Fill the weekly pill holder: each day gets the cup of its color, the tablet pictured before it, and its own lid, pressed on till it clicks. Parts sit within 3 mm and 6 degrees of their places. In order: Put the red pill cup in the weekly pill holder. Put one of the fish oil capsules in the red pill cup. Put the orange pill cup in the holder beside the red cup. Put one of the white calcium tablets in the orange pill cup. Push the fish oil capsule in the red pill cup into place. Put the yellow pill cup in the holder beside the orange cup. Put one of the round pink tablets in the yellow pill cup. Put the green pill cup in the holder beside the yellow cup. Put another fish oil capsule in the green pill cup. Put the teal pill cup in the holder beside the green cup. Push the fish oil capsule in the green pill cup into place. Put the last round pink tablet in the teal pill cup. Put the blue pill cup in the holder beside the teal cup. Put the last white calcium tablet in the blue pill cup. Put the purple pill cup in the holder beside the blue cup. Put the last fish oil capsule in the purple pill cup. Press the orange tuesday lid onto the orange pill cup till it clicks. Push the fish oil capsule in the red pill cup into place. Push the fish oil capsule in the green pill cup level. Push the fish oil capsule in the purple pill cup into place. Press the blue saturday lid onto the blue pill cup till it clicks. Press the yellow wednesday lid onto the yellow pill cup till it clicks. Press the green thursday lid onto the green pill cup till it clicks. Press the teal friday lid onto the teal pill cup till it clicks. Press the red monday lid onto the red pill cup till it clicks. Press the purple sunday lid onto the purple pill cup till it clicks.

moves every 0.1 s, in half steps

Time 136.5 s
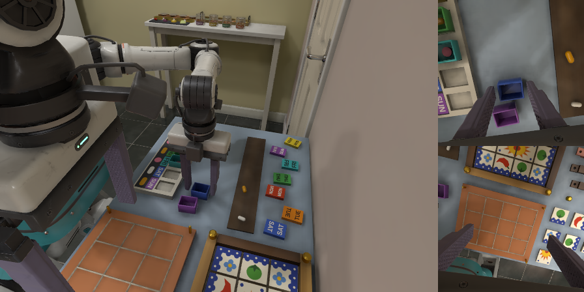C538 R469571290500600500486500401128e435530228 L494620357500600500597500475055e493561431

hold
L500500500
L500500500500500500483
hold
hold
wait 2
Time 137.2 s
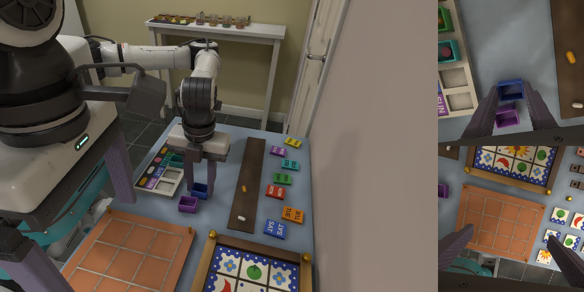C538 R469571290500600500486500401128e435530228 L494620357500600500597500475042e493561431

hold
hold
L500500500500500500495
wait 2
L500476500
L498454502
L491452509
L477462517497500504500
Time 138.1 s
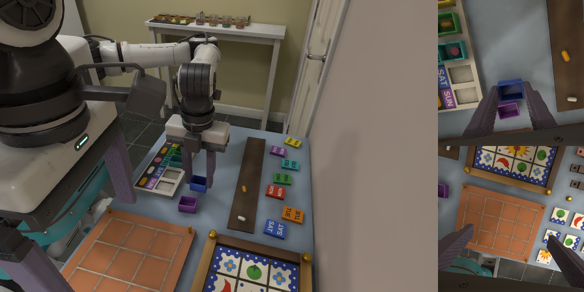C538 R469571290500600500486500401128e435530228 L493613357500600500597500475042e493557432

L452476533495500507500
L434488548496500510500
L431498550496500510500
L438504543497498508500
L455514529497498506500
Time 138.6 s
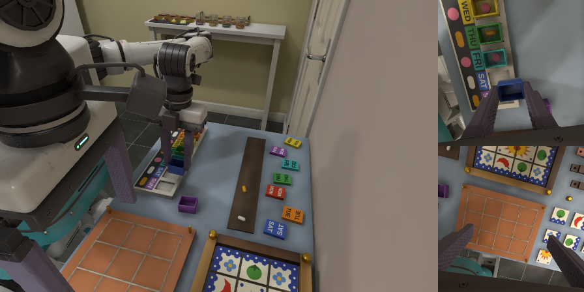C538 R469571290500600500486500401128e435530228 L477610368494600495597505475042e488558445

L473522518499500506500
L487522508
L495518503
L500510500
hold
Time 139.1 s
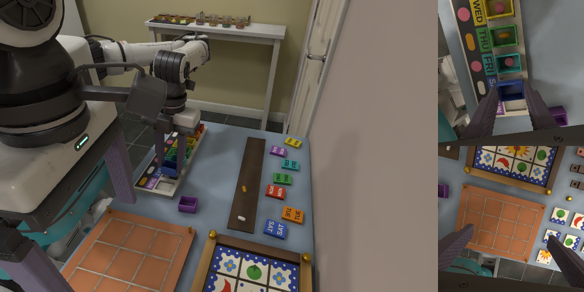C538 R469571290500600500486500401128e435530228 L473615371491599495597507475042e486561448

hold
hold
L500506500
L500512500
L502510502
L504506503500500498500
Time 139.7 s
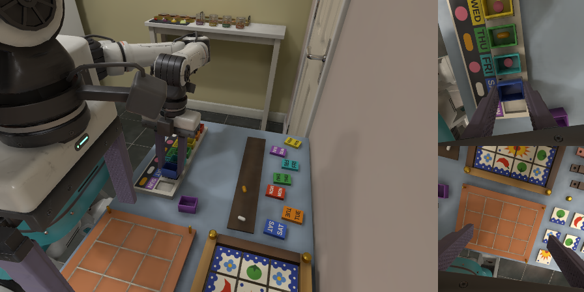C538 R469571290500600500486500401128e435530228 L473616371491599495597507475042e486562448

L504506503505500493500
L500508500508500489500
L498508500508500489500
L498508500504500490500
hold
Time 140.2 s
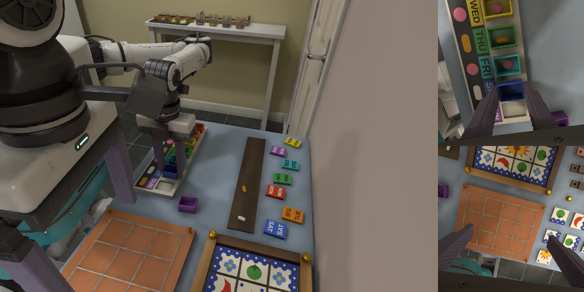C538 R469571290500600500486500401128e435530228 L473618371499600499597501476042e488561444

hold
hold
L500500500502500500513
hold
L500500500500500500500
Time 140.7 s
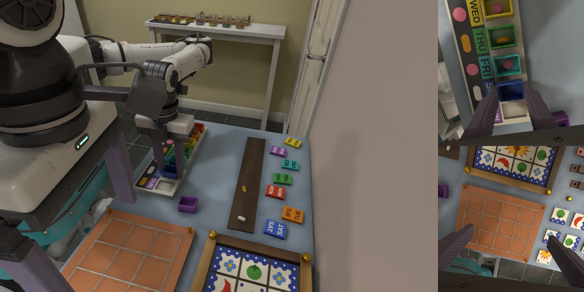C538 R469571290500600500486500401128e435530228 L473619371500600500597500475042e489561444

hold
hold
hold
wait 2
L500488500
L502478498
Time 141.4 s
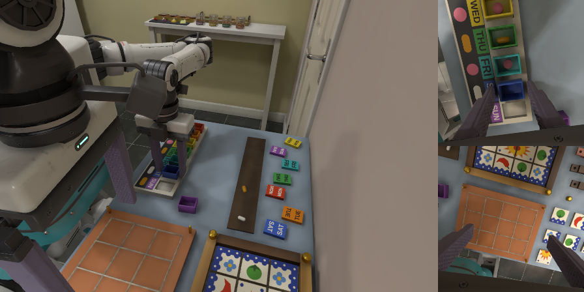C538 R469571290500600500486500401128e435530228 L473617371500600500597500475055e488561444

L511476492500492500500
L523480481500480500463
L544486466500462500500
L564494452500446500500
L576498445500438500500e518490452
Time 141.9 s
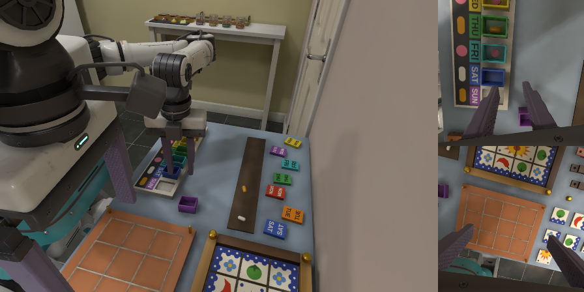C538 R469571290500600500486500401128e435530228 L483613364500600500600500503030e491558437

L578500444500436500500e514486450
L578502442500434498500e515492446
L578500442498434498500e513498445
L578502442498434498500e509494441
L576512443498434498500
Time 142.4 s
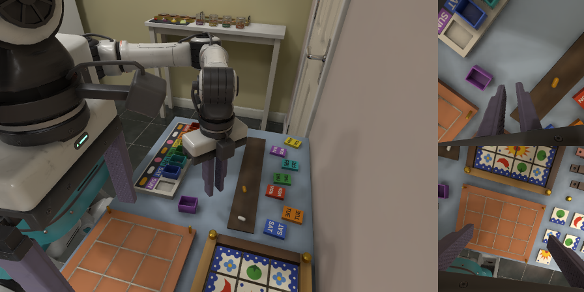C538 R469571290500600500486500401128e435530228 L504613348499600500579500561018e495556421

L571516447498442498500
L560518455498450498500
L542522468500464498500
L526520480500478498500
L513512492
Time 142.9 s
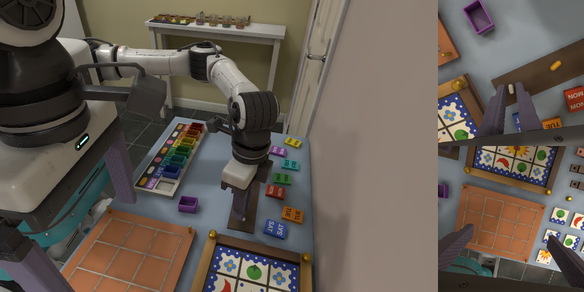C538 R469571290500600500486500401128e436531228 L518618338499600501549500587018e496557408

L504504499
hold
hold
Re500490498 L500510500
L498520500
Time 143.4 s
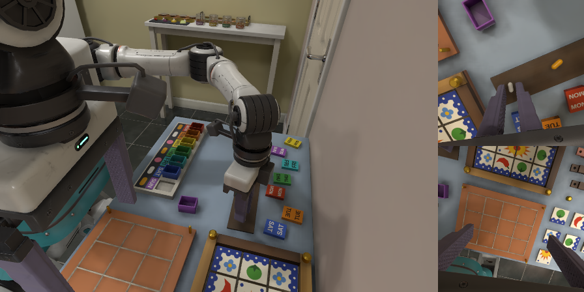C538 R469571290500600500486500401128e435530228 L519619337500600500547500588018e496557408

L498522500
L500518500
hold
hold
L500500500498500500489
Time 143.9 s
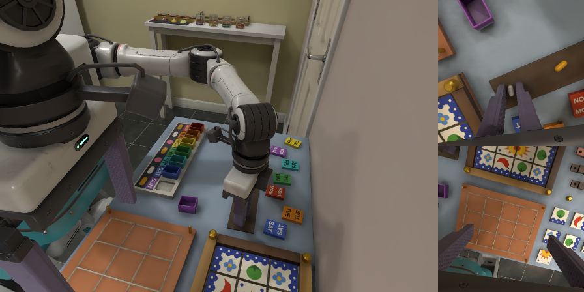C538 R469571290500600500486500401128e435530228 L519623337500600500547500588018e496559408

hold
L500500500500500500500
hold
hold
hold
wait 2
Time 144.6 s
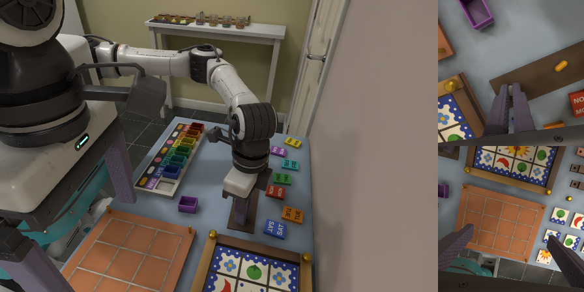C538 R469571290500600500486500401128e435530228 L519623337500600500547500588007e496559409

L500466500
L498434502500502500500
L489430508500508500500
L477444517500520500500
L456464534498538500500
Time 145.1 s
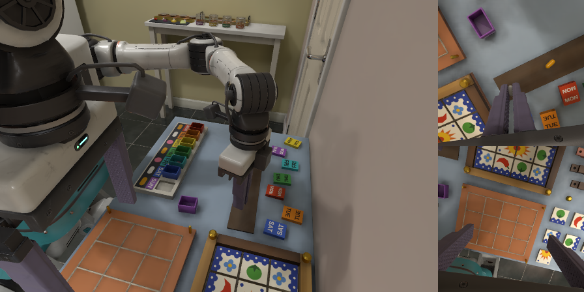C538 R469571290500600500486500401128e435530228 L516609339500600499554500584007e496552411

L436482548496554499500
L426494555496562499500
L422500556498564500500
L422502558498566500500
L422502558496566499500
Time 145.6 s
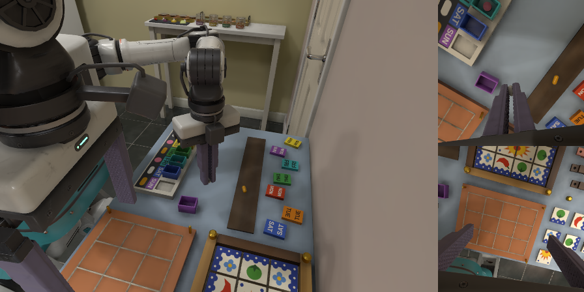C538 R469571290500600500486500401128e435530228 L497607354501600495591501542007e493553431

L420508558496566499500
L422514556498566502500
L429522551500560502500
L438528543498550502500
L456528532498536502500
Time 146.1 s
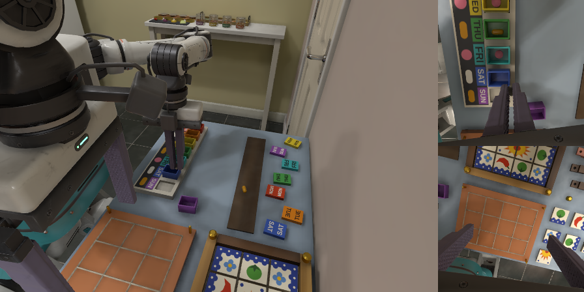C538 R469571290500600500486500401128e435530228 L477611368499600492599500485007e487558447

L473524520500522500500
L487514508
hold
hold
hold
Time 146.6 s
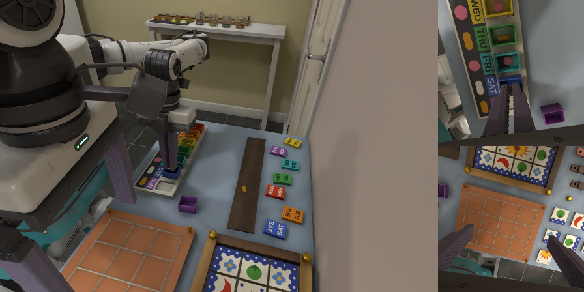C538 R469571290500600500486500401128e435530228 L473614371498600492597500476007e486560449

L502508500
L502514502
L499510504500500502500
L500504502502502500500
L502508500506500499500
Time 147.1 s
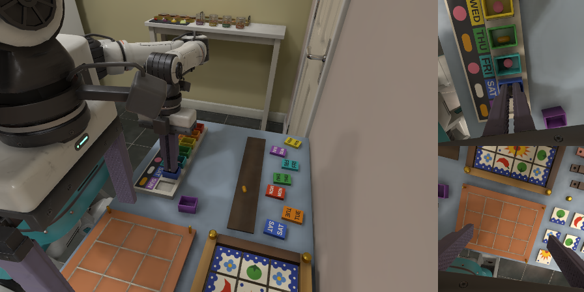C538 R469571290500600500486500401128e435530228 L473616371498600492597500476007e486562449

L502514500511500498500
L500520500511500498500
L498524498507500497500
L500518500504500499500
hold
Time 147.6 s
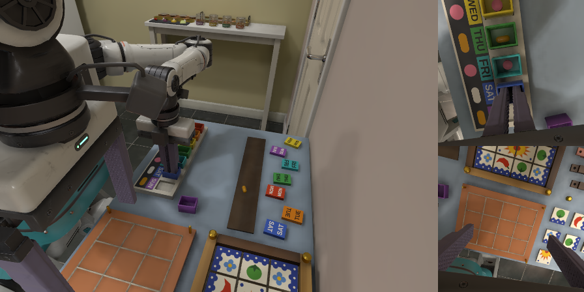C538 R469571290500600500486500401128e435530228 L473621371500600500597500475007e488563444

hold
hold
L500500500500500500505
hold
hold
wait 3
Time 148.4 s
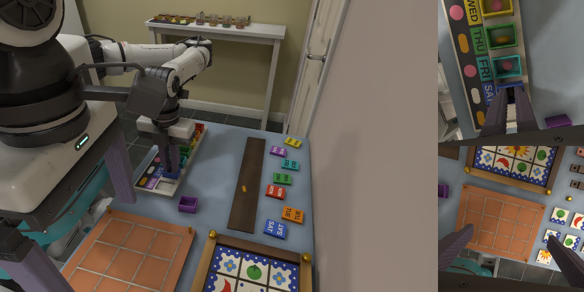C538 R469571290500600500486500401128e435530228 L473621371500600500597500475012e488563444

L500482500
L500468502
L498468500500498500500
L498476498500492500500
L497486495500462500500e505482497
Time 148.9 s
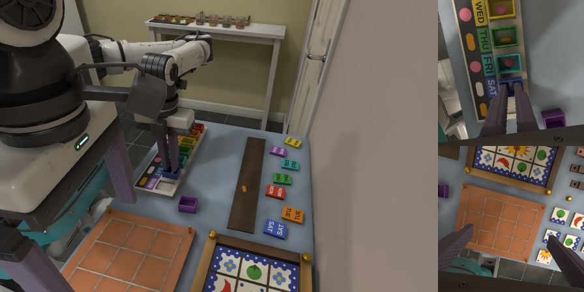C538 R469571290500600500486500401128e435530228 L473615371500600500598500482012e489560444

L493492493500430500512
L491498491500412500500
L489502490500406500500
L489504490500410500500
L491504492500422500500
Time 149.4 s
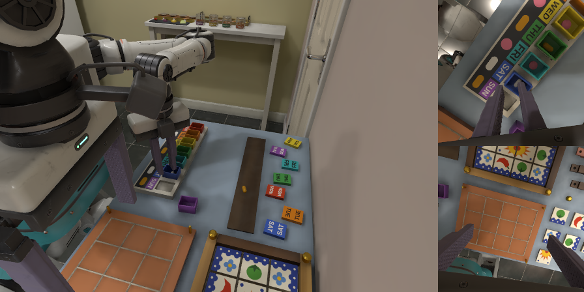C538 R469571290500600500486500401128e435530228 L471615368500600500580500560024e490557441

L495502495500452500500
hold
hold
hold
L500512500
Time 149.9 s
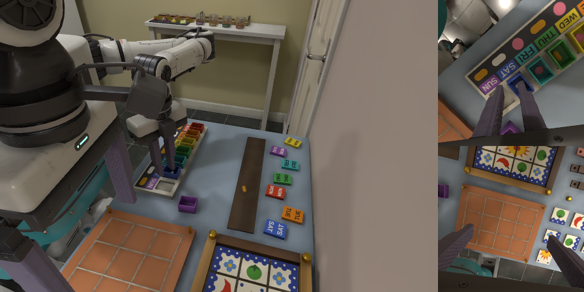C538 R469571290500600500486500401128e435530228 L470615368500600500571500570024e490556440

L500522500500504500500
L498522502498526500500
L497516506498546500500
L497512506500532500500
L500508500500502500500
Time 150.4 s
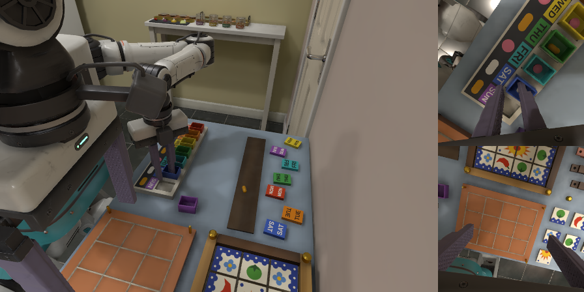C538 R469571290500600500486500401128e435530228 L470620369500600499585501553024e490560441

L503506494500470500500
L505506493500446500500e503494496
L507504493500432500500
L509504493500424500500
L511504494500420502500
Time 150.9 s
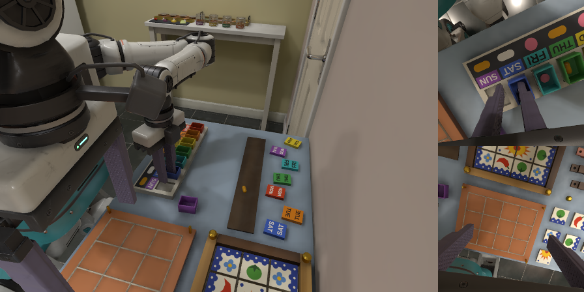C538 R469571290500600500486500401128e435530228 L471620367501600500544500590024e490559440

L513504496500420502500
L512506498500420500500
L512506500500420500500
L512504502500424500500
L510504504500432500500
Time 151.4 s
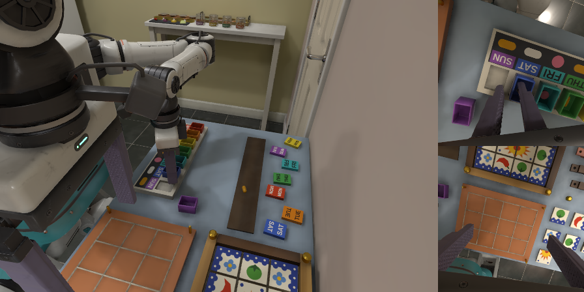C538 R469571290500600500486500401128e435530228 L475620367500600500473500596024e490559440

L508504503500442500500
L506504503500454500500e499494506
L504504503500474500500
hold
hold
L500502500
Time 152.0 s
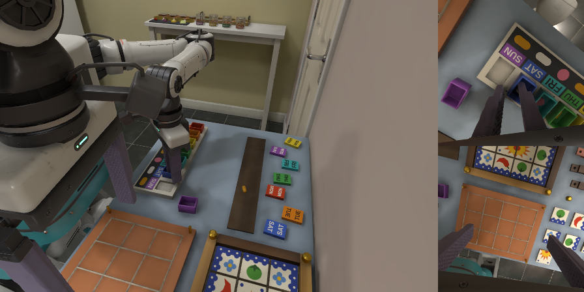C538 R469571290500600500486500401128e435530228 L476620367500600500449500586024e490558441

L500498500498502500500
L498494498498516500500
L494486497500534500500
L492476497500554500500
L490472496500566500530
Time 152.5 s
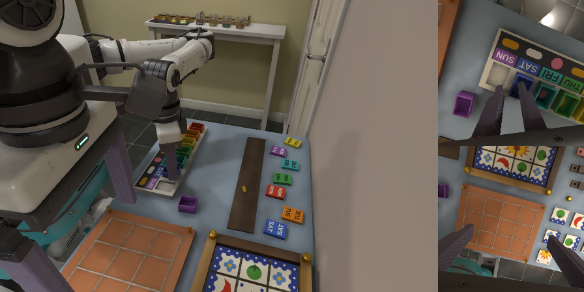C538 R469571290500600500486500401128e435530228 L474616367500600499478501598024e490556440

L495478495500552500500
L504488490500536500500
L511494482500544500500
L516496474500562500500
L519498473500572500500
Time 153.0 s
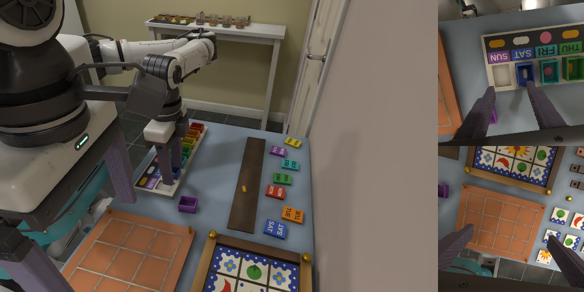C538 R469571290500600500486500401128e435530228 L477613362500600500529500596054e492556436

L519500471500574500500
L519500471500574500500
L519500471500574500500
L519500471498576500500
L519500471498576500500
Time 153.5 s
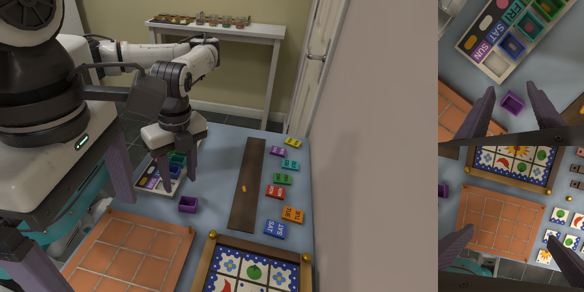C538 R469571290500600500486500401128e435530228 L482613354499600500585501552054e494558428

L519502471500576498500
L519504471500574498500
L516508474498566500500
L514510478498558500500
L511510483500542500500
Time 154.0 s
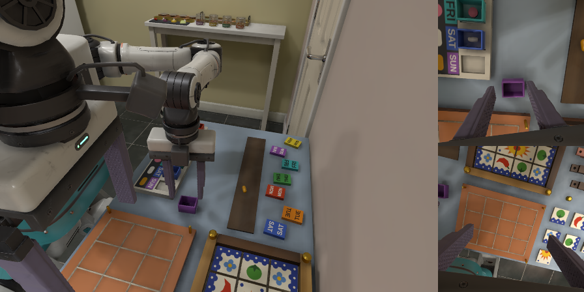C538 R469571290500600500486500401128e435530228 L486615347500600500600500493054e495559421

L506508491500524500500
L503504496500510500500
hold
L500500500
hold
L500502500
L500514500
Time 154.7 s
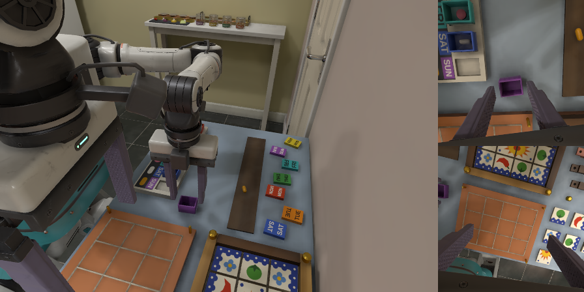C538 R469571290500600500486500401128e435530228 L487616346500600500599500485054e495560420

L500524500500502500500
L500522500
L498516500
L500508500
hold
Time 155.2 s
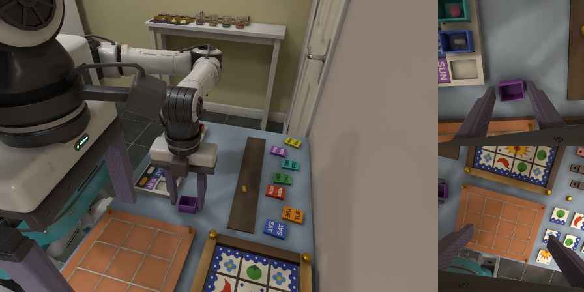C538 R469571290500600500486500401128e435530228 L487620346499600500599501485054e495562420

hold
L500500500500500498483
hold
hold
hold
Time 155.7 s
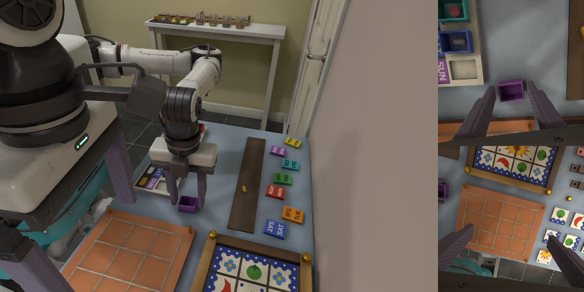C538 R469571290500600500486500401128e435530228 L487620346500600500599500485054e495562420

hold
hold
hold
L500500500500500502495
hold
hold
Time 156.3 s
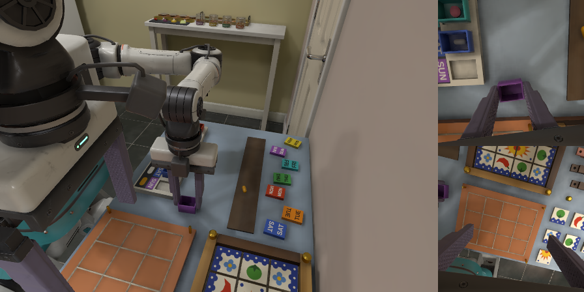C538 R469571290500600500486500401128e435530228 L487620346500600500599500485042e495562420

L500476500
L498454502
L491452507498502498500
L481462517496504497500
L462476534494506497500e494484539
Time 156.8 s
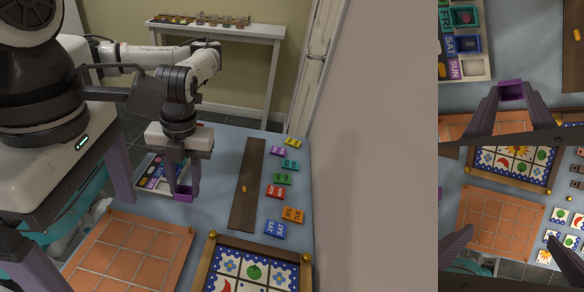C538 R469571290500600500486500401128e435530228 L485611348501600498599499483042e495557422

L448488546493508495500
L444498548493508495500
L451506543494508497500
L465514531496506499500
L479520519
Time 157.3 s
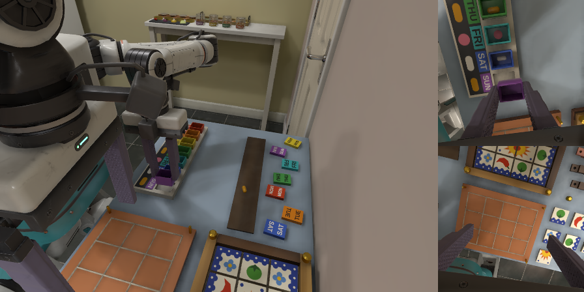C538 R469571290500600500486500401128e435530228 L472611359505599492597493476042e492558435

L489522508
L498518502500500500500
L500510500
L500504500
hold
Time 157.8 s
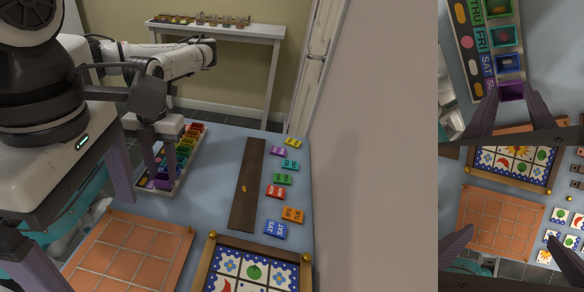C538 R469571290500600500486500401128e435530228 L470615360505600492597493476042e492560436

hold
L500506500
L502512502
L499510504
L497506504
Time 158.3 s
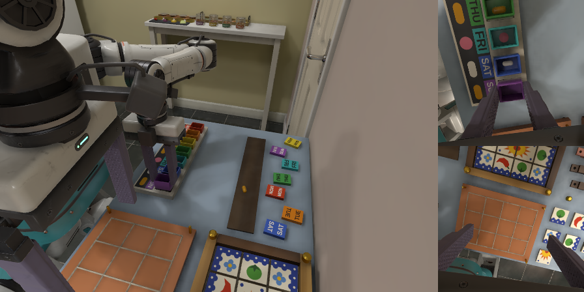C538 R469571290500600500486500401128e435530228 L470617361505600491597493476042e491561436

L498506502506500503500
L500506500513500506500
L500508498513502508500
L502510498507500505500
L502508500504500503500
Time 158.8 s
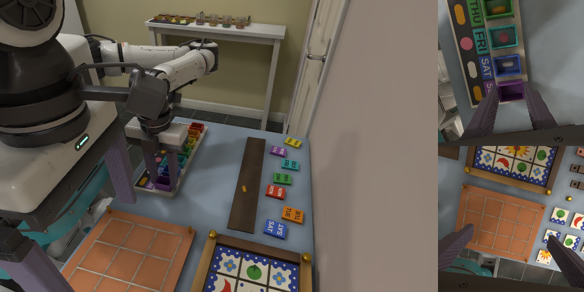C538 R469571290500600500486500401128e435530228 L471619361500600500597500476042e493561432

L500502500
hold
hold
L500502500500500500513
hold
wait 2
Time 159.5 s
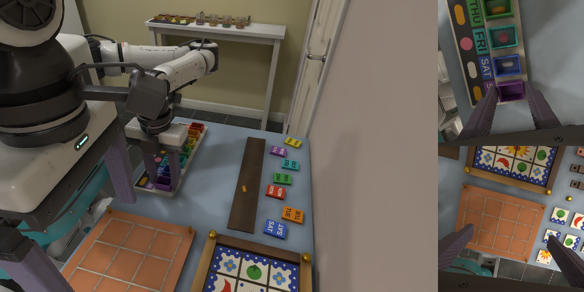C538 R469571290500600500486500401128e435530228 L471619361500600500597500475055e493561431

L500500500
hold
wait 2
L500488500
L502476500
L514474498500496500500
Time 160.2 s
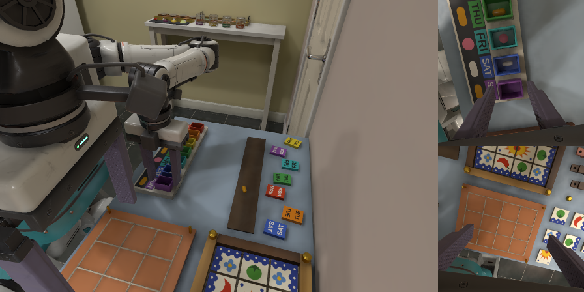C538 R469571290500600500486500401128e435530228 L471615361500600500597500476055e493560431

L533480499500492500464
L565488500500488500500
L591494498500484500500
L604498498500480500500
L608500499500478500500
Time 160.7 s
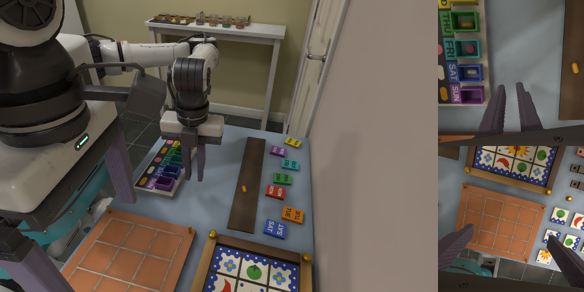C538 R469571290500600500486500401128e435530228 L493613360499600500600501490019e492559434

L609504499500478498500
L608510497500478498500
L598516497498480498500
L583522499498484498500
L559522499500488498500
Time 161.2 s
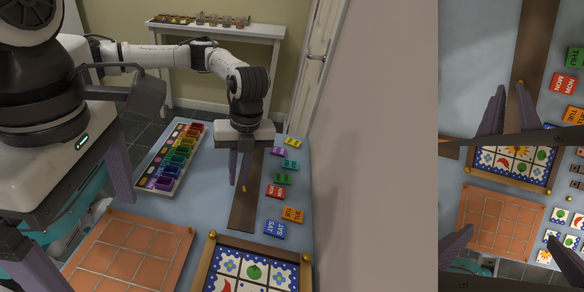C538 R469571290500600500486500401128e435530228 L519617360499600500600501509019e493560430

L537518498501492496500
L517510497
L504504499
hold
hold
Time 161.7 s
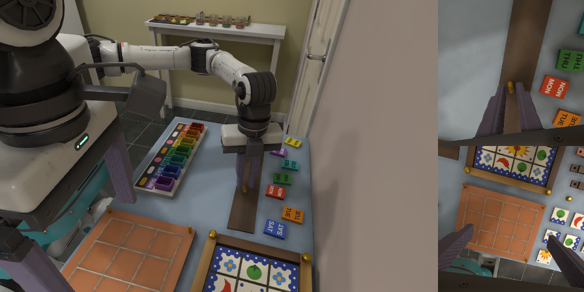C538 R469571290500600500486500401128e435530228 L522619360500600500599500511019e494561429

L498512500
L498522500
L500522500500498502500
L500514500
L500506500500500500500
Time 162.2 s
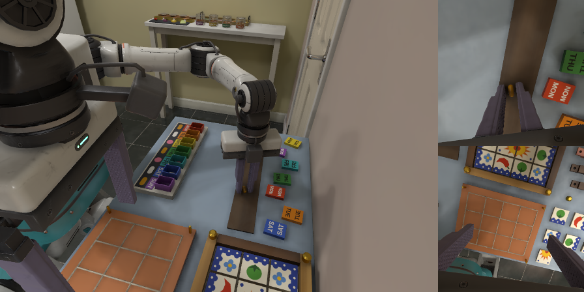C538 R469571290500600500486500401128e435530228 L522623360500600500599500512019e494563429

hold
hold
L500500500500500500489
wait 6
L500500500500500500497
L500500500500500500506
hold
hold
hold
hold
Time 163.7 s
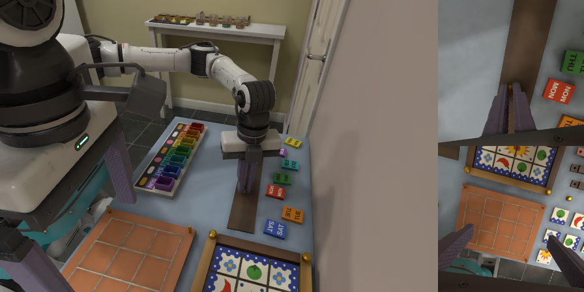C538 R469571290500600500486500401128e435530228 L522623360500600500599500512008e494563429

L500478500
L498458500
L486458500500504500500
L467468501498508500500
L437478500496512499500
